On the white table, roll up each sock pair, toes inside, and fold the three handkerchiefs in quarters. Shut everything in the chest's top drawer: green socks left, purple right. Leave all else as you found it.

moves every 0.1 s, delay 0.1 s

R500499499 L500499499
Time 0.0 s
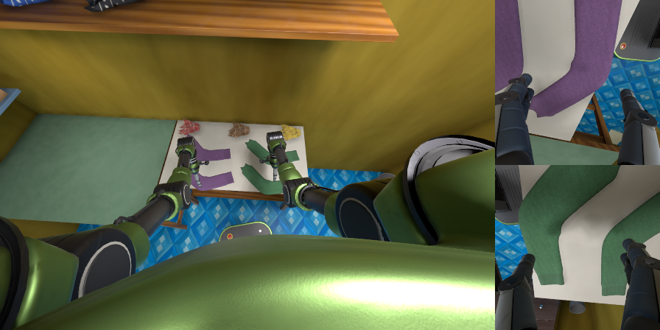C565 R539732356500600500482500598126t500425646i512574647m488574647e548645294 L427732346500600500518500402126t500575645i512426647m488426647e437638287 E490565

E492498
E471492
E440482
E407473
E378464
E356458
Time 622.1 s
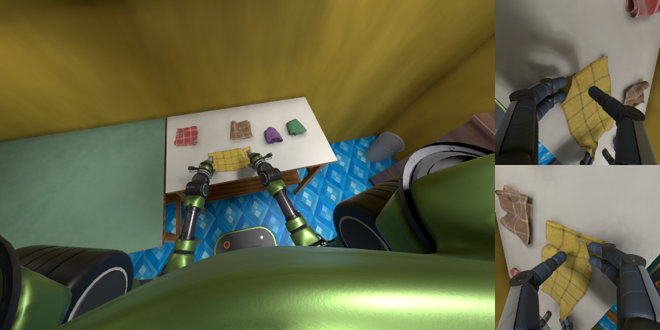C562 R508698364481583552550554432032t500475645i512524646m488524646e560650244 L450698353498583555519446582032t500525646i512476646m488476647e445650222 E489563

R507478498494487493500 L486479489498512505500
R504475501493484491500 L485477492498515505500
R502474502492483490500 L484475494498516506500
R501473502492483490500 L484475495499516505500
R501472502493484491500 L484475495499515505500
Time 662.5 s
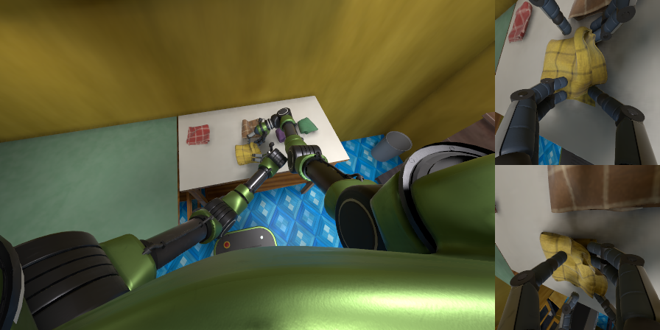C562 R509700394457590488588544518030t500476645i512523647m488523647e551627323 L516701369444570545583552523030t500524646i512477647m488477646e477638275 E489563

R502500499502500496500 L502499500
hold
hold
R499499498
hold
hold
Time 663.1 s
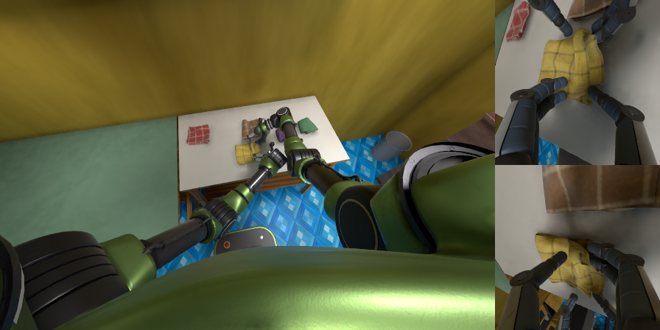C562 R509700394460591489589542518030t500476645i512523647m488523647e551628322 L516701370445570545583551523030t500524646i512477647m488477646e477638275 E489563

hold
hold
hold
R498498498 L498499499
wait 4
R502499499501501499500 L502499498500500498500
R505499501503501496500 L506499498501500497500
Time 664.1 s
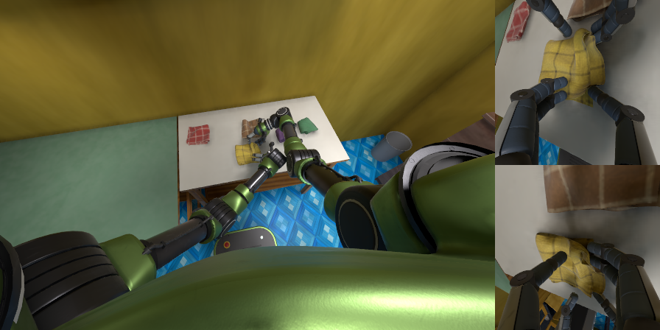C562 R509700394460591489589541518030t500476645i512523647m488523647e550628321 L516701370445570545583550523030t500524646i512477647m488477646e477638275 E489563

R511498503505502493500 L512498497502501493500
R499499498500500500500 L499499499500500500500
R496499496
hold
hold
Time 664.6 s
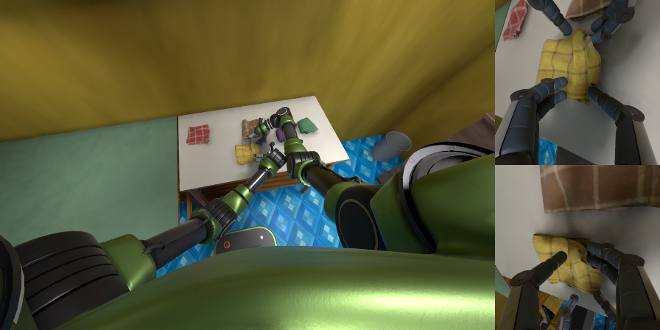C562 R510700394461592490590540518030t500476645i512523647m488523647e551629321 L517701370446571546584549523030t500524646i512477647m488477646e477638275 E489563

R499499499
hold
L500499497501500498500
R499499499501500499500 L500498496502500495500
R500498500502500498500 L500496493504501491500
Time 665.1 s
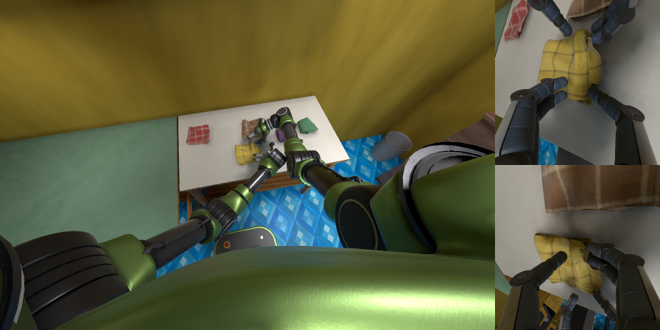C562 R510700394461591490590540518030t500476645i512523647m488523647e550629321 L517701369447571546585548523030t500524646i512477647m488477646e476638274 E489563

R501498501502500496500 L500492489506501486500
R505497503504501494500 L497486483507503482500
R510496505506502492500 L493480478506505480500
R514494506508502491500 L487474475505506481500
R515493506508502491500 L482471475504506483500
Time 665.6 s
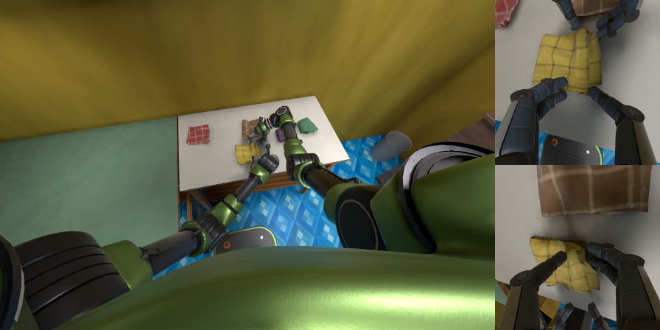C562 R513699397470595497593530519030t500476645i512523647m488523647e550632318 L515695362469578554595523521030t500524646i512477647m488477646e464647262 E489563

R514492505508502492500 L478470477503506486500
R512490504507502493500 L474471479501505488500
R510488503506501494500 L472472481500504490500
R508487502505501494500 L469473483500504491500
R508486502505501494500 L468475483500504492500
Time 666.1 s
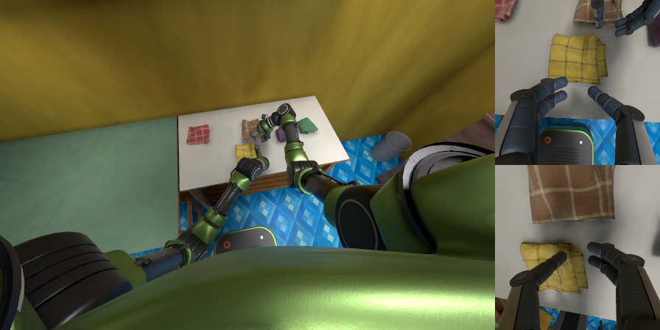C562 R518695399478597506596520519030t500476645i512523647m488523647e551635313 L505684355486581557599507515030t500524646i512477647m488477646e452651249 E489563

R507485501505501494500 L467476483500504492500
R508482500507500494500 L467477483500504494500
R508479498508499495500 L467477483500505496500
R510476494509498496500 L467478483500506498500
R511472490510498497500 L467478483500506499500
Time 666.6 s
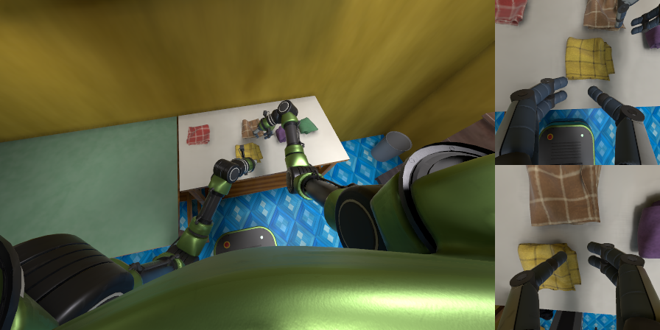C562 R522689399485598515597512521030t500476645i512523647m488523647e551638308 L494676349495582557600500509030t500524646i512477647m488477646e445652238 E489563

R512469486510497497500 L467480484500506500500
R513466483510497497500 L467481484500506500500
R512465481509497497500 L467483485500506501500
R512465480509498497500 L469484486500506500500
R511465480508498498500 L471486487500506500500
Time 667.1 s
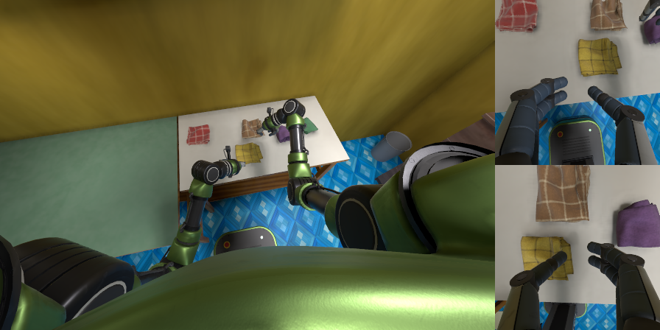C562 R527676394488595528596505526030t500476645i512523647m488523647e552643299 L481668343500582558600500500030t500524646i512477647m488477646e443651231 E489563

R511466480508498498500 L473487488500505500500
R510471482506498498500 L477490490500504501500
R507477485505499498500 L482492492500503501500
R505484490503499499500 L488495495
L493497497
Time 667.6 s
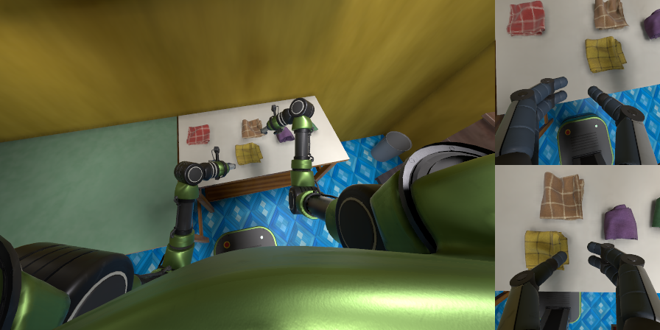C562 R530665388489593536596500528030t500476645i512523647m488523647e553646293 L472664339503582558600500494030t500524646i512477647m488477646e444651229 E489563

R501496497
hold
hold
E498499
E483494
E457484
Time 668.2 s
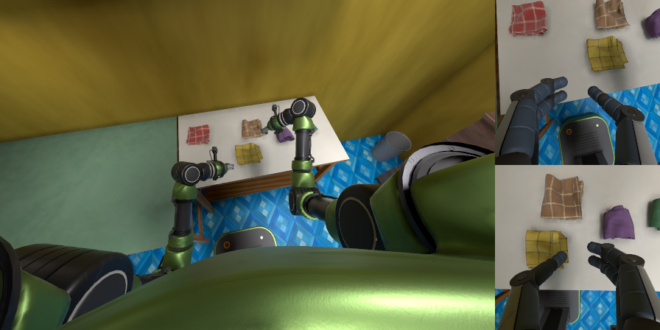C562 R529664387489593536595500530030t500476645i512523647m488523647e553646293 L470664339502582558600500496030t500524646i512477647m488477646e444651227 E488563

E424471
E392459
E366449
E349442
E343440
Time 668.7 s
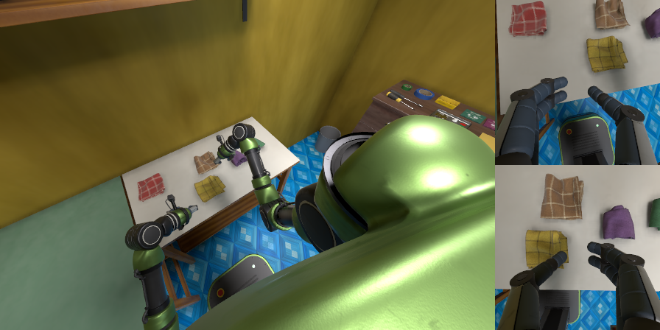C550 R447667375472593525566500575030t500476645i512523647m488523647e516649307 L422667303472582550588500548030t500524646i512477647m488477646e458654195 E457551

E349442
E365449
E391459
E425471
hold
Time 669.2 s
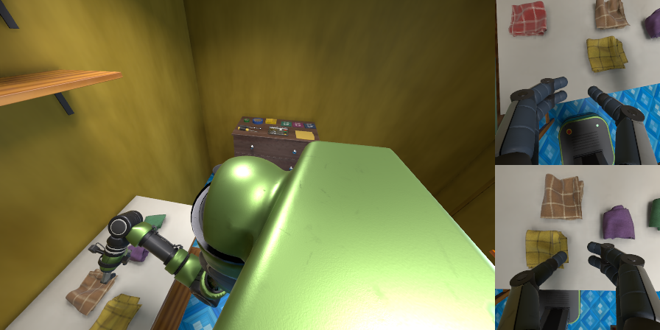C535 R370672306462593502504500600030t500476645i512523647m488523647e467654296 L396672234447582522538500592030t500524646i512477647m488477646e492659172 E418536

hold
hold
hold
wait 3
E505501
E522503
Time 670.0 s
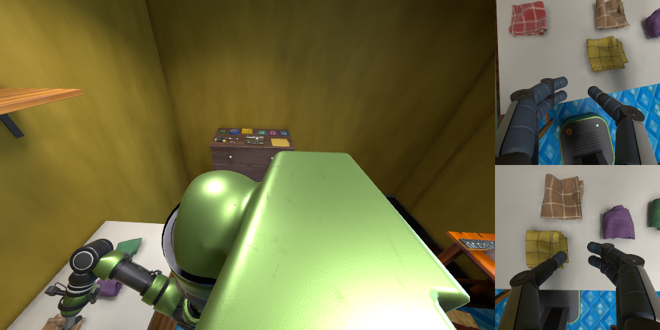C534 R365672297462593499498500600030t500476645i512523647m488523647e463654294 L396673227445582519532500595030t500524646i512477647m488477646e495659171 E414534

E549505
E582508
E612511
E637514
E654516
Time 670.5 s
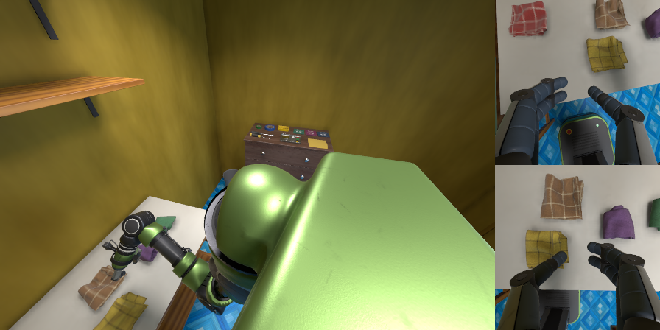C536 R397672341464593512533500594030t500476645i512523647m488523647e487654304 L402672265455582536563500578030t500524646i512477647m488477646e476659178 E434536

E662516
E661516
E650515
E631513
E604511
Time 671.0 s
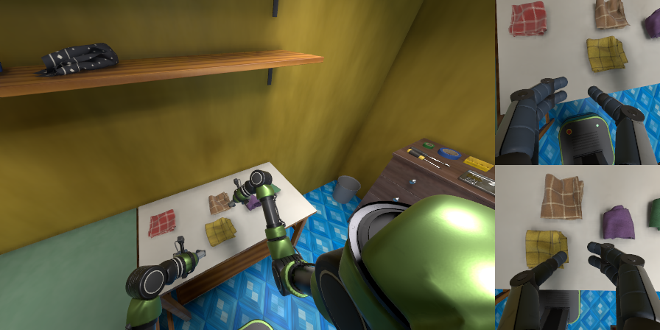C541 R512670383485593535592500540030t500476645i512523647m488523647e546652291 L459670328496582558600500506030t500524646i512477647m488477646e446657215 E482541

E571507
hold
hold
hold
hold
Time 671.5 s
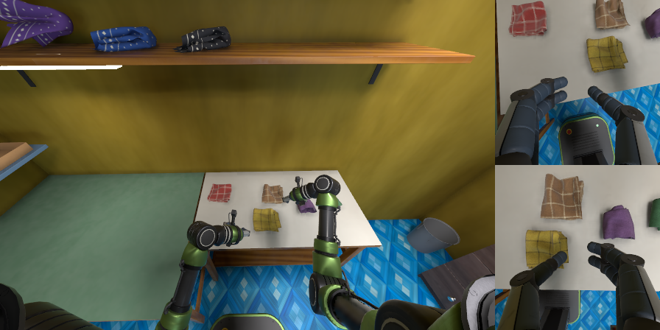C542 R558669373496593537600500510030t500476645i512523647m488523647e563651275 L491670337514582556597500475030t500524646i512477647m488477646e443656233 E500543

hold
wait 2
B500499498
B502497492
B504493481
B506489470
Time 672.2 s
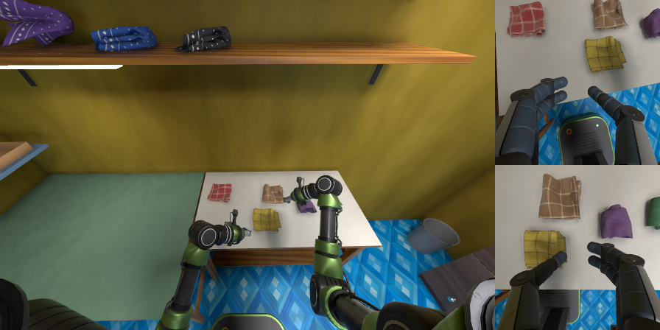C542 R559669373497593538600500509030t500476645i512523647m488523647e563651276 L492670337515582556597500475030t500524646i512477647m488477646e444657233 E500543

B507484460
B509480451
B511477442
B512475434
B513472428
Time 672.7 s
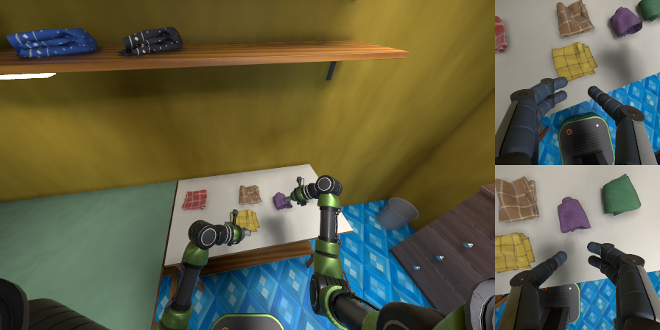C542 R559670372496593537600500509030t500476645i512523647m488523647e560651276 L492670337514582556597500475030t500524646i512477647m488477646e442656231 E500543

B513470424
B514469420
B514468418
B515468417
B514468419
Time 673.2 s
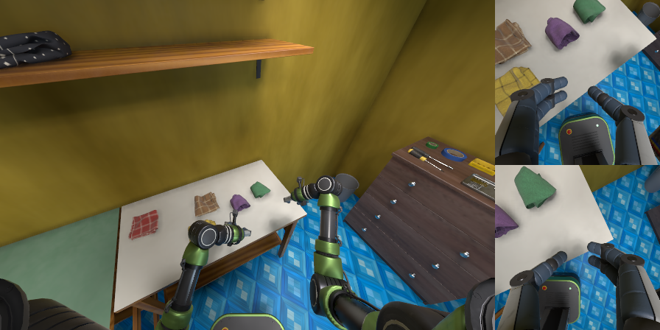C542 R559670372496593537600500510030t500476645i512523647m488523647e563651275 L492670337514582556597500475030t500524646i512477647m488477646e443656233 E500543

B514469421
B513470425
B512472429
B511475436
B510479444
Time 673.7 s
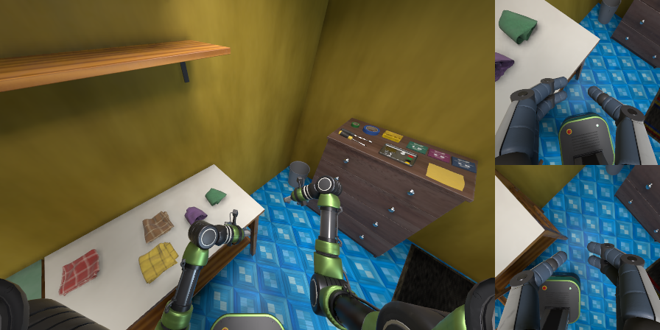C542 R559670372496593537600500510030t500476645i512523647m488523647e562651275 L491670336514582556597500475030t500524646i512477647m488477646e443656233 E500543

B509482453
B507486462
B506489472
B504494482
hold
